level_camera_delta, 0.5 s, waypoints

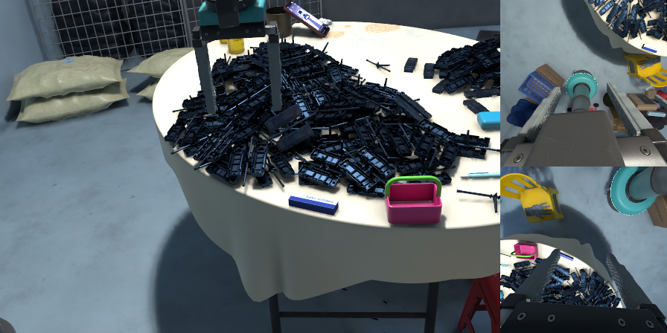R -44 339 691, 0 100 0, -99 0 10, 80. L -338 175 857, 0 100 0, 99 0 -10, 80. Camera 1379, -6 54 84, 99 10 0

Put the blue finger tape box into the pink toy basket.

R500516500 L500514500
